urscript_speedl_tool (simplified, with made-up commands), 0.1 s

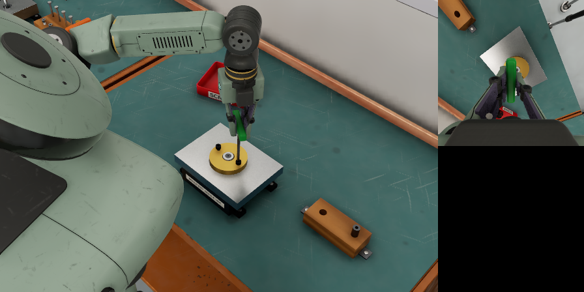R 39 804 833, 0 100 0, -98 0 -18, 14. Base. Camera 1006, 0 72 69, 100 1 0

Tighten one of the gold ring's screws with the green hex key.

speedl(in_tool([0.000, -0.004, -0.003, 0.02, -0.03, -2.04]), a=5)
rq_move(255)
set_base([0.000, 0.000, 0.00])
